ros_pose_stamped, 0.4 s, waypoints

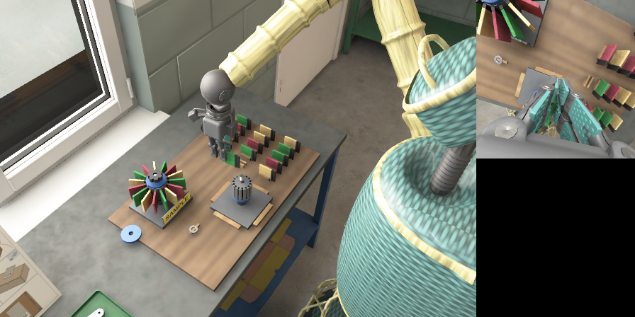R 598 24 175, 1 -1 -100, 11 -99 1, 6. Camera 59 681 1046, 40 -56 -73, -81 -59 0
pose: {position: {x: 0.5983, y: 0.0239, z: 0.1755}, orientation: {x: 0.999, y: 0.054, z: 0.004, w: 0.004}}
gripper: {position: 0.0056}

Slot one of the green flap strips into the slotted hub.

pose: {position: {x: 0.5898, y: 0.0495, z: 0.1722}, orientation: {x: 0.998, y: 0.063, z: 0.001, w: 0.001}}
gripper: {position: 0.0000}
